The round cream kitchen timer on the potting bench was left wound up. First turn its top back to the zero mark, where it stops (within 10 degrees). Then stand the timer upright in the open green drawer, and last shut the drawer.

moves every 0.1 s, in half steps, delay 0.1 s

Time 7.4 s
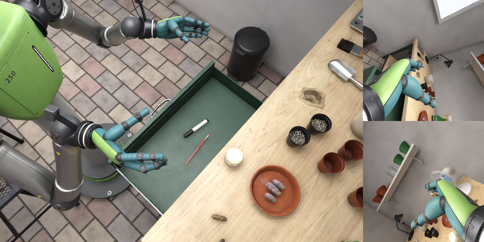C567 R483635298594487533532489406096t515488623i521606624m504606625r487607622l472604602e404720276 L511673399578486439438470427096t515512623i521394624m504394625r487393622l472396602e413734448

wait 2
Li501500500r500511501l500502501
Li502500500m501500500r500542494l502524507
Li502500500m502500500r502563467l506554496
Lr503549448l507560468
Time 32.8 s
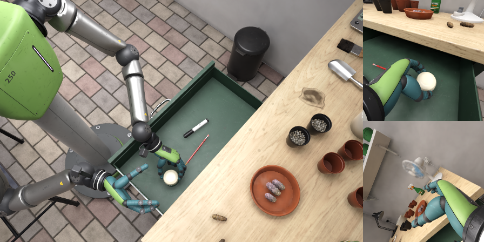C567 R475697281595491530530500405096t515490623i521601626m504603625r487604622l472603603e347736273 L487766300500577436400500500054t515489625i524419625m506419625r490457556l478459551e443724415

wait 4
L500498500
hold
hold
L500500500
L500504500
L500510500
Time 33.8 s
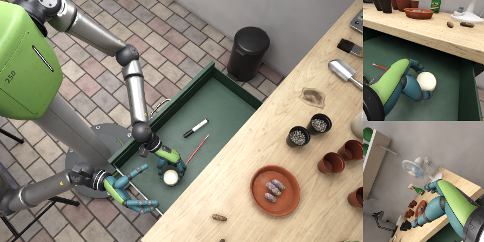C567 R475697281595491530530500405096t515490623i521601626m504603625r487604622l472603603e347736273 L487766300500576436400500500054t515489625i524419625m506419625r490457556l478459551e443724415

L500512500
L501512502
L500500500
hold
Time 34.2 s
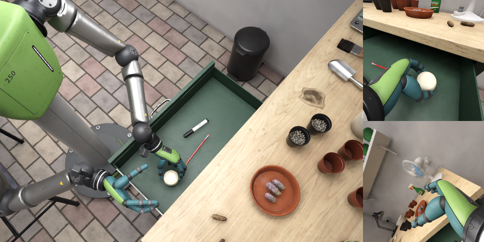C567 R475697281595491530530500405096t515490623i521601626m504603625r487604622l472603603e347736273 L487767300499576435400500500054t517489625i524419625m507420625r490457556l478459551e443724415

hold
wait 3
L499500503t501471494i498515498m500514496
L497500503t500490499i499505500m500505499
Lt500501500i500499500m500499500
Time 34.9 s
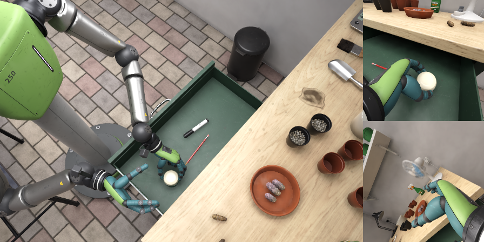C567 R475697281595491530530500405096t515490623i521601626m504603625r487604622l472603603e347736273 L487767300499576435400500500054t517489625i524419625m507420625r490457556l478459551e443724415

Lt500501500i500499500m500499500
Lt500501500i500498500m500498500
L500496500t500501500i500498500m500498500
L496480502t500506500i500495500m500495500r500501501l500501501
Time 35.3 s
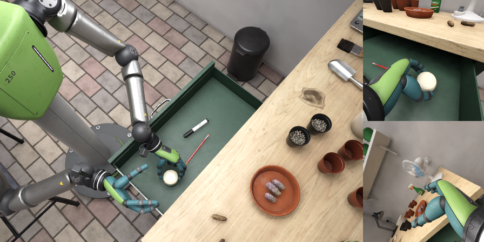C567 R475697281595491530530500405096t515490623i521601626m504603625r487604622l472603603e347736273 L486767301500576436400500500060t517492625i524416626m507417625r490457556l478459551e443724415

L494460505t499509500i500490500m500490500r500501502l501502503
L487442515t499510500i500488500m500488500r500502506l501502505
L478430523i500493500m500492500r500501504e516486530
L464422536500502500500r500501507e515484542
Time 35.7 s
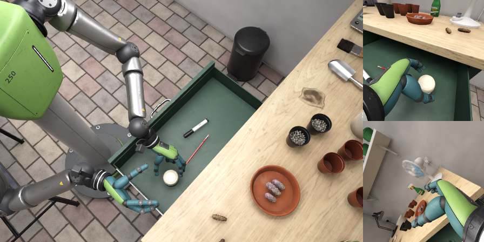C567 R475697281595491530530500405096t515490623i521601626m504603625r487604622l472603603e347736273 L484757303500576436400500500081t516502625i524405626m507406625r490459560l479461555e444723418

L455426545500504500500r500501505l500500502e508486551
L445436554500506500500t500499500i499500500r500501503e503490558
L439444559498506501500r500500501l500500502e498492563
L435454565498506501500r500500501e491492566
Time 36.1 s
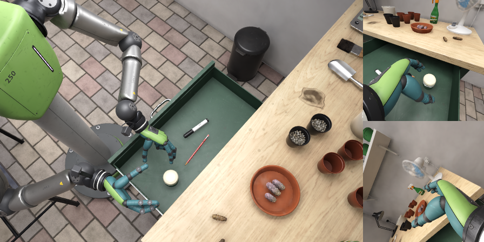C567 R475697281595491530530500405096t515490623i521601626m504603625r487604622l472603603e346736273 L474742313498576435400500503083t515503625i524404626m507404625r490460565l478461557e446720428

L432462568498506501500l501500502e485494568
L431474569498506501500e478494572
L430484572500506500500e472492574
L428498573500508500500e465490578
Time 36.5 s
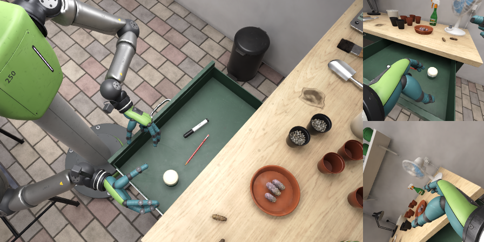C567 R475697281595491530530500405096t515490623i521601626m504603625r487604622l472603603e346736273 L459734328496575434400500507083t516502625i523404626m507404625r490460566l479461559e443719443

L428508573498508501500e457488584
L429524570498508501500e449484585
L433540566498508501500e444480585
L443558559498508501500e443478577
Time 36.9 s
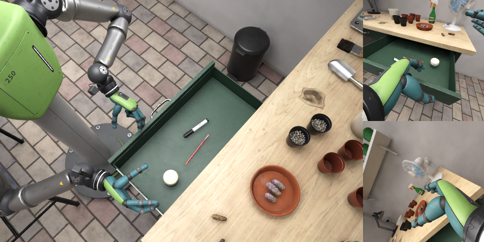C567 R475697281595491530530500405096t515490623i521601626m504603625r487604622l472603603e346736273 L444737344492575434401500512083t516502625i523404626m507404625r490460566l479461559e434716461

L453572550498508501500e447476566
L467586537498510501500
L481594522498510501500
L496588506500508500500
